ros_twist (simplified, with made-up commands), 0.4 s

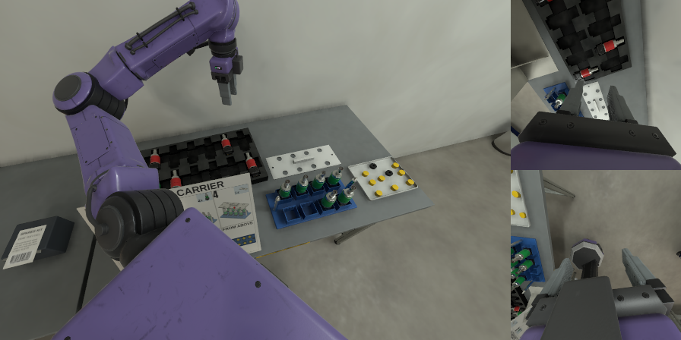R 459 -421 332, 1 0 -100, -33 -95 -1, 94. L 457 419 332, 0 0 -100, 91 41 0, 45. Base. Head 38 56. Camera 105 41 668, 44 35 -83, 61 -79 0

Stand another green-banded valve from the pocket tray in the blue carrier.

right_twist: {linear: {x: 0.003, y: 0.001, z: 0.001}, angular: {x: 0.00, y: 0.00, z: 0.00}}
right_gripper: {position: 0.094}
left_twist: {linear: {x: 0.010, y: 0.005, z: -0.007}, angular: {x: -0.01, y: 0.01, z: 0.00}}
left_gripper: {position: 0.045}
cmd_vel: {linear: {x: 0.161, y: 0.012}, angular: {z: 0.385}}
head: {pan: 0.00, tilt: 0.00}
